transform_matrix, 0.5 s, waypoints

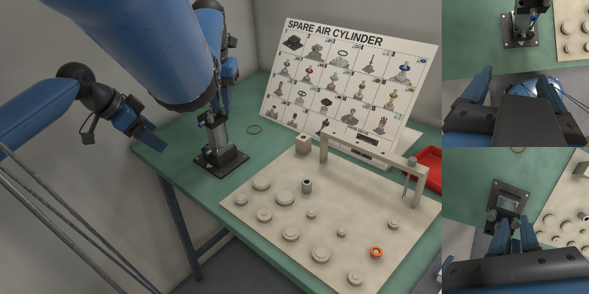R 512 117 974, -1 0 -100, 40 -92 0, 21. L 354 205 954, 46 -20 -86, -39 -92 0, 80. Base. Camera -8 -416 1431, 53 58 -61, 64 -75 -15
right matrix: 0.917 0.400 -0.006 0.512 0.400 -0.917 0.001 0.117 -0.005 -0.003 -1.000 0.974; gripper: 0.021
left matrix: 0.797 -0.388 0.463 0.354 -0.334 -0.921 -0.198 0.205 0.503 0.003 -0.864 0.954; gripper: 0.080
base: 0.000 0.000 0.000

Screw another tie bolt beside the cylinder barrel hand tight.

right matrix: 0.917 0.400 -0.006 0.511 0.400 -0.917 0.001 0.117 -0.005 -0.003 -1.000 0.973; gripper: 0.010
